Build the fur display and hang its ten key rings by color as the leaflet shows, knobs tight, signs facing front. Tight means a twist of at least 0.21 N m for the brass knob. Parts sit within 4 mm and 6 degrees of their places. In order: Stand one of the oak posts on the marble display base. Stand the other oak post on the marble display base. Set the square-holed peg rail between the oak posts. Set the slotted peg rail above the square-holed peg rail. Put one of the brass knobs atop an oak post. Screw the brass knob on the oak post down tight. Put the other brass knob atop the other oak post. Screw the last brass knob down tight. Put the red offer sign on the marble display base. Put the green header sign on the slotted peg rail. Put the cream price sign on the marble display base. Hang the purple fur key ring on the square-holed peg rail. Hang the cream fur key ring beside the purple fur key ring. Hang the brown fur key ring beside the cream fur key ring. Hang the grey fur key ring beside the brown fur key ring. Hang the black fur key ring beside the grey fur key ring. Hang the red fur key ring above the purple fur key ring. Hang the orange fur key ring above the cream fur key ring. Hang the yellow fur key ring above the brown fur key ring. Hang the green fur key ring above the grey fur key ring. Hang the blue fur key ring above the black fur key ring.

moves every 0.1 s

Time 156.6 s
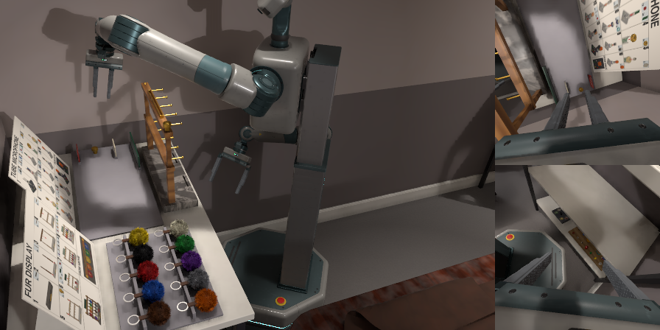C533 R485798662464580453411486544128e594739699 L366683645480598501405481474038e417600572

L473559523514454507500e488527530
L474563523515455507500e488531532
L473566524516455506500e486543528
L473571524517456506500e484555528
L472575525517457506500e486561530
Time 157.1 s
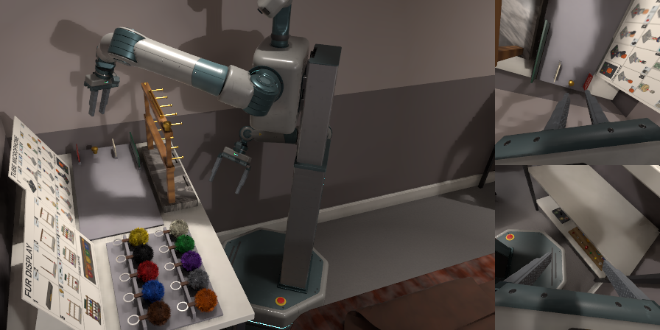C533 R485798662464580453411486544128e594739699 L353710655470595504446486417038e412613584

L473578524516461505500e488570527
L476578522513469504500e492571528
L481570517509479503500
L488555511
L494537505503495502500
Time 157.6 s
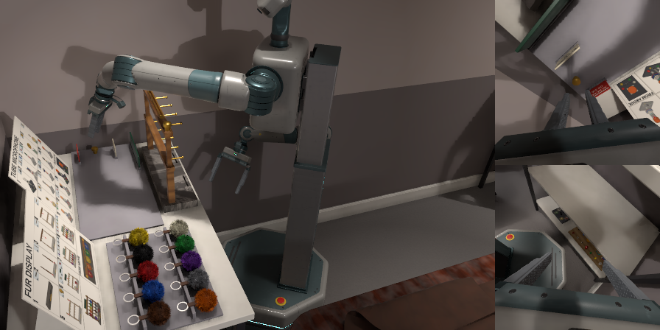C533 R485798662464580453411486544128e594739699 L344738664464593505483499401038e409638595

L498520501
hold
hold
hold
hold
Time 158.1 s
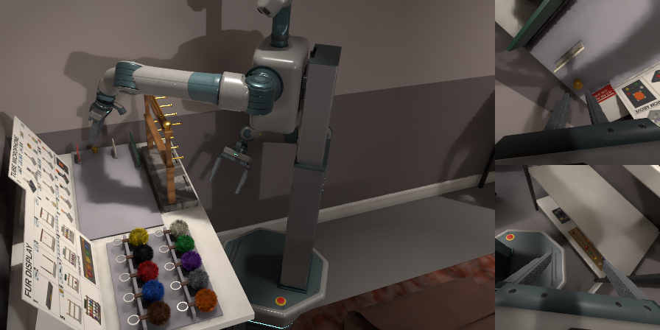C533 R485798661464580453411486544128e594739699 L343743664463593506485500401038e409642596

hold
hold
hold
L501499499
L500499498
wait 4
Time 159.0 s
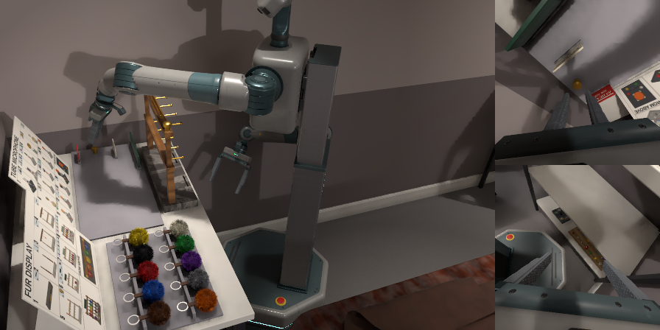C533 R485798662464580453411486544128e594739699 L343743664463593506485500401038e409642596

L501506498
L500514497
L500525496
L500530497
L500529498
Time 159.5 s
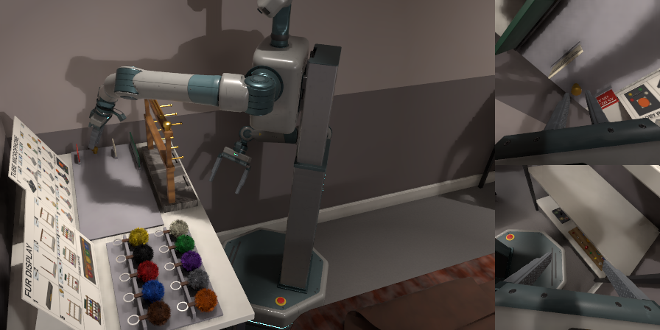C533 R485798662464580453411486544128e594739699 L343751663463593506485500401038e409647596

L501523499
L501513499
L501506499
hold
hold
hold
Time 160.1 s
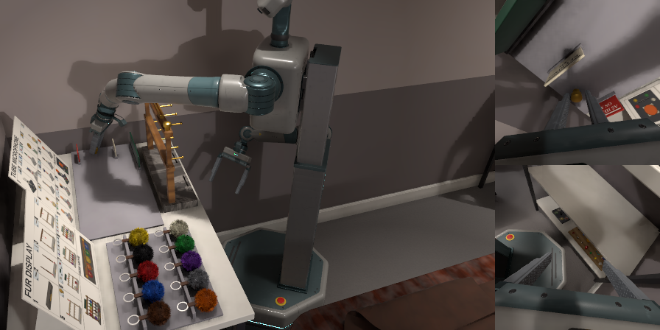C533 R485798662464580453411486544128e594739699 L343756663463593506485500401038e409651597

L501499500500500500462
hold
hold
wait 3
L501498499
L501492499
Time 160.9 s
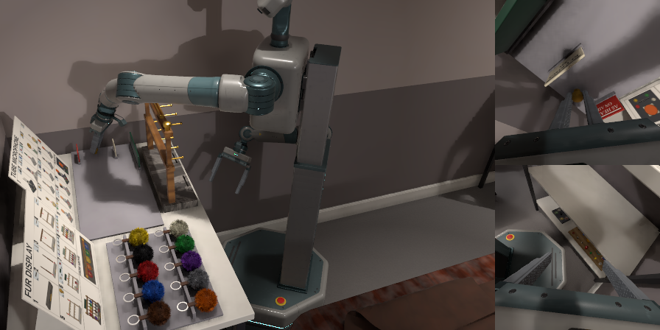C533 R485798662464580453411486544128e594739699 L343756663463593506485500401027e409651597

L501483499
L501473499
L502464500
L506455500500504500500
L510445501500508500500
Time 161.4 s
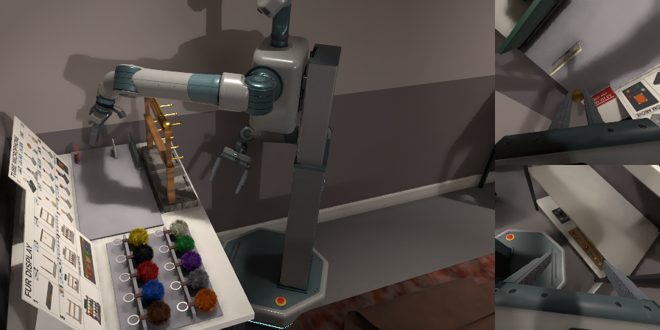C533 R485798662464580452411486544128e594739699 L343744663463593506483500401027e408644595

L521436500500513500500e499451476
L531430500500517500500
L541428500500520499500
L547429500500523499500
L551430500499525499500
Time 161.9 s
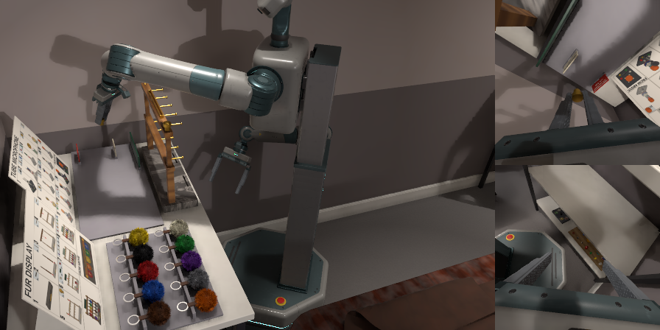C533 R485798661464580452411486544128e594739699 L356717663465592515460500408027e409623582

L552431500499526499500e512453465
L553430501499527499500
L554431501500527499500
L554430501500527499500
L554431500500527499500
